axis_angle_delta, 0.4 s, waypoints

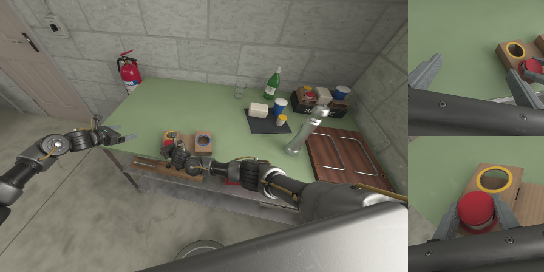R 666 61 59, 83 27 -48, 31 -95 0, 51. L 712 251 153, 63 -55 -55, -67 -74 -2, 102. Base. Head -13 49. Camera 126 -17 716, 64 -14 -76, -22 -98 0

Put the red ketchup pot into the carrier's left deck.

right position: 0.0 0.0 0.0; rotation: -0.86 -0.28 -0.43 0.3; gripper: 7.2
left position: 0.0 -0.1 0.0; rotation: 0.29 -0.64 0.71 0.6
base: 0.0 0.0 0.0
head: 0.2 0.0
